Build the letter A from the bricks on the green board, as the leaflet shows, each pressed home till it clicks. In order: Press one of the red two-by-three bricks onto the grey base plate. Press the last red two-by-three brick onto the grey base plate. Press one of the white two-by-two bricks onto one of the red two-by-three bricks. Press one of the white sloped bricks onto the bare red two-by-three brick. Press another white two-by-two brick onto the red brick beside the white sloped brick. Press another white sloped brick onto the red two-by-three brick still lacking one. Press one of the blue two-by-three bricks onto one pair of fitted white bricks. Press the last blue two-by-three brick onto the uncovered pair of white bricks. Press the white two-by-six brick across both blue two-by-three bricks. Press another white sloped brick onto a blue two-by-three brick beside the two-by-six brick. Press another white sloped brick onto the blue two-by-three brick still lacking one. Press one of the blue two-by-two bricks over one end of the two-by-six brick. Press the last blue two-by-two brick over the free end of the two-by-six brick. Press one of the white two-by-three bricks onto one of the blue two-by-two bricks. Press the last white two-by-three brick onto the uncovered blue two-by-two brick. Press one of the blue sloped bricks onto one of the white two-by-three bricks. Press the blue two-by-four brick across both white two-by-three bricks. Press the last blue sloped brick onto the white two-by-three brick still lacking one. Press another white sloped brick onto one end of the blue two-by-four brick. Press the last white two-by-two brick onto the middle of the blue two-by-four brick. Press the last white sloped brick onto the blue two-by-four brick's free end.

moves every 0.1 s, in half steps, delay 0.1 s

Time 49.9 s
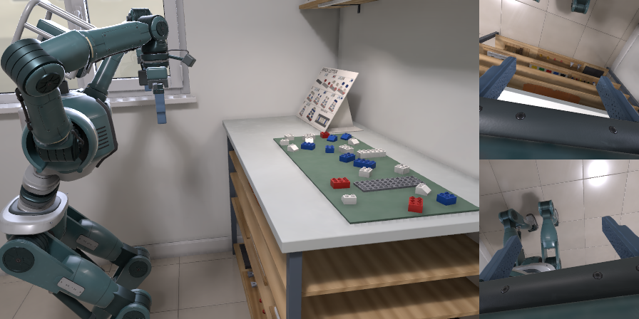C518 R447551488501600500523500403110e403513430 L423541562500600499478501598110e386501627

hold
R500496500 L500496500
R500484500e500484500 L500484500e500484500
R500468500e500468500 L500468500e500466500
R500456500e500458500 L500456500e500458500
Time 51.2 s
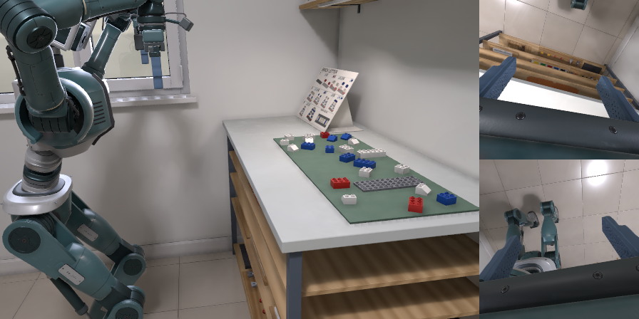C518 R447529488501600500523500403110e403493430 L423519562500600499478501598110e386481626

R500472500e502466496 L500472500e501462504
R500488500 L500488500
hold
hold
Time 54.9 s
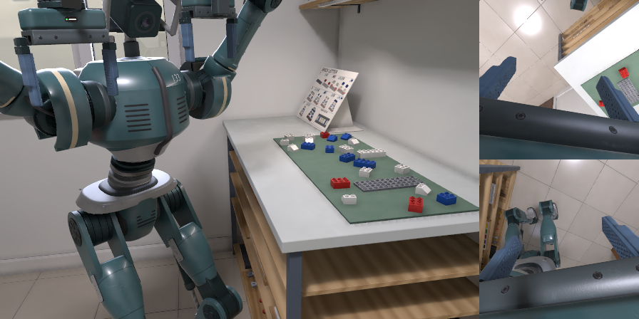C518 R436524398500600499431500428110e363487403 L484515458499600500570501572110e518474525

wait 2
L506502498
L518504497497498502500
L534510496496496505500e532522507
L551516493495494506500e548536505
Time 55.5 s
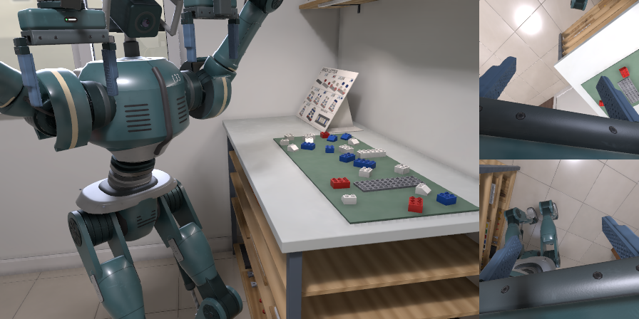C518 R435524398500600499431500428110e363487403 L487515458498600498569503572110e522476525

L568524489491490509500e557548511
L582534491493486510500e563560519
L595546496493482510500e566572524
L608560500491480509500e566582534
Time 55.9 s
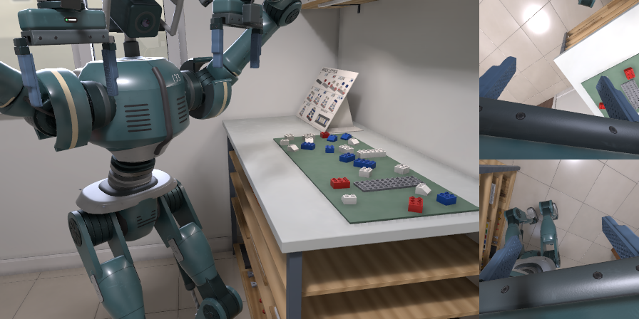C518 R435524398500600499431500428110e363487403 L500520456492599493563510577110e532485528

L617574506491476509500e562590542
L620588518494472509500e553596551
L621600532497468507500e543600560
L617608547501466502500e531598564
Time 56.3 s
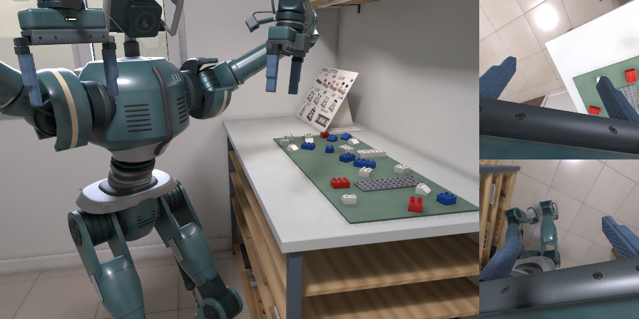C518 R436524398500600499431500428110e363487403 L526536457487598485547519586110e545505536

L610612562504464499500e517590569
L600614576508464497500e503580574
L587610585510466497500e493572573
L575600592514470495500e485556569
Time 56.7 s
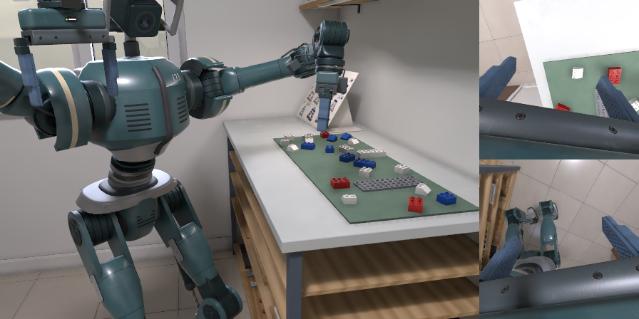C518 R436524398500600499431500428110e363487403 L550561471490598485522517596110e549525552

L562588591514472492500e482546562
L547574587514476492500
L535558578513480494500
L525542563511486495500
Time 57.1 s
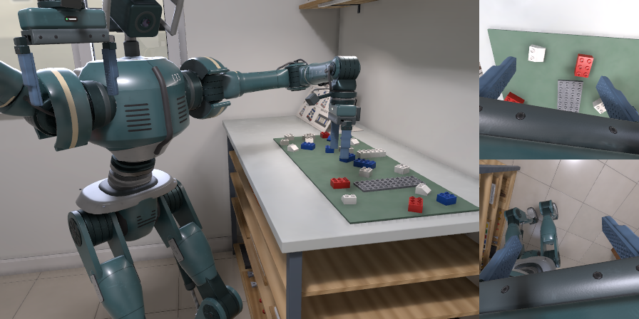C518 R436524398500600499431500428110e363486403 L565581491497600494501506600110e546536566

L516528543508492497500
L508514521506496498500
hold
L500500500
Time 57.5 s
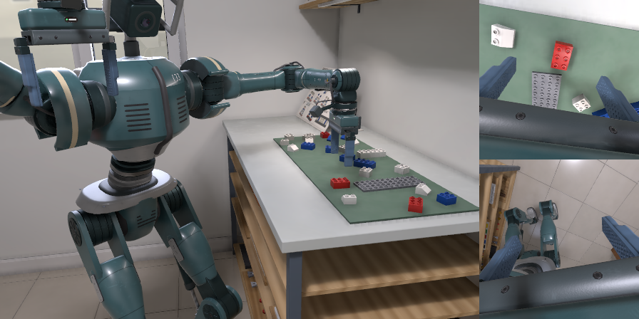C518 R436524398500600499431500428110e363487403 L569588501500600500494500600110e543537572

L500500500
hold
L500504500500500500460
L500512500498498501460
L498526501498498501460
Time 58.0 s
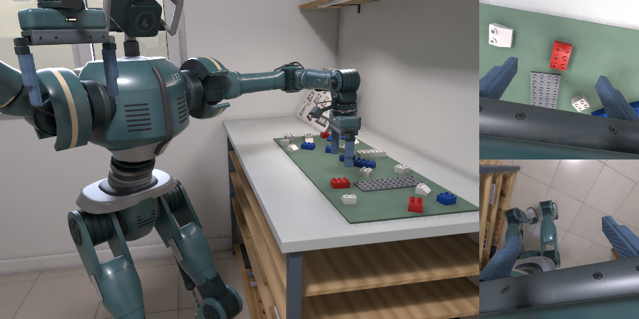C518 R435524398500600499431500428110e363487403 L569589501500600500493500600098e543537572

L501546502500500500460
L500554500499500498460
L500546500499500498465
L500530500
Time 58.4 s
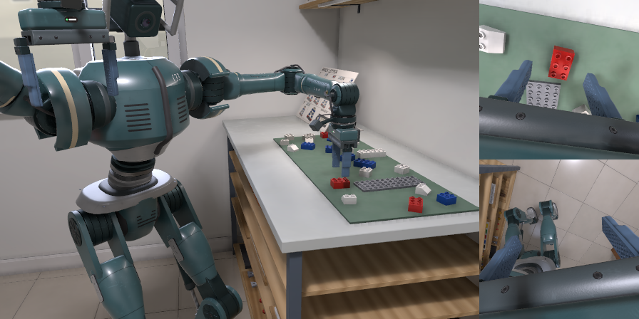C518 R436524398500600499431500428110e363487403 L569599501500600500493500600066e543539572

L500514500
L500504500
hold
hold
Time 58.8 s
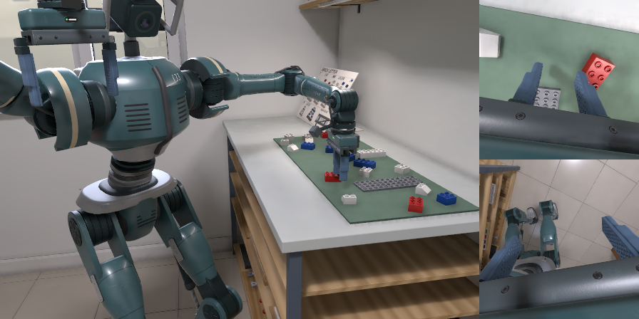C518 R435524398500600499431500428110e363487403 L569601501500600500493500600045e543540572

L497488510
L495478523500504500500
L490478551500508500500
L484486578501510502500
